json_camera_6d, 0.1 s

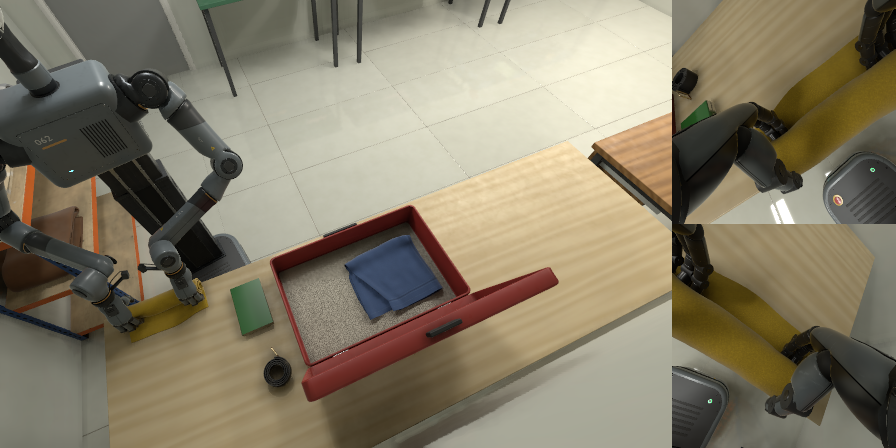R -712 307 1184, -12 19 97, 39 91 -13, 62, tips 16 7 123, 27 86 125, 6 86 124, -16 86 121. L -535 238 1219, -12 20 97, -38 -91 14, 62, tips 16 -8 124, 27 -86 125, 6 -86 125, -16 -86 121. Base. Camera 1172, -4 -53 -85
{"right": {"position": [-0.712, 0.307, 1.184], "rotation": [0.913, -0.364, 0.184, 0.390, 0.911, -0.131], "gripper": 0.062, "thumb": [0.016, 0.007, 0.123], "index": [0.027, 0.086, 0.125], "middle": [0.006, 0.086, 0.124], "ring": [-0.016, 0.086, 0.121]}, "left": {"position": [-0.535, 0.238, 1.219], "rotation": [-0.916, 0.356, -0.187, -0.383, -0.914, 0.137], "gripper": 0.062, "thumb": [0.016, -0.008, 0.124], "index": [0.027, -0.086, 0.125], "middle": [0.006, -0.086, 0.125], "ring": [-0.016, -0.086, 0.121]}, "base": [0.000, 0.000, 0.000]}

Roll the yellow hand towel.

{"right": {"position": [-0.716, 0.303, 1.188], "rotation": [0.913, -0.364, 0.185, 0.390, 0.912, -0.126], "gripper": 0.062, "thumb": [0.017, 0.007, 0.123], "index": [0.028, 0.086, 0.125], "middle": [0.006, 0.086, 0.125], "ring": [-0.017, 0.087, 0.121]}, "left": {"position": [-0.538, 0.233, 1.225], "rotation": [-0.916, 0.357, -0.185, -0.382, -0.915, 0.129], "gripper": 0.062, "thumb": [0.016, -0.008, 0.124], "index": [0.027, -0.086, 0.125], "middle": [0.006, -0.086, 0.125], "ring": [-0.016, -0.086, 0.121]}, "base": [0.000, 0.000, 0.000]}
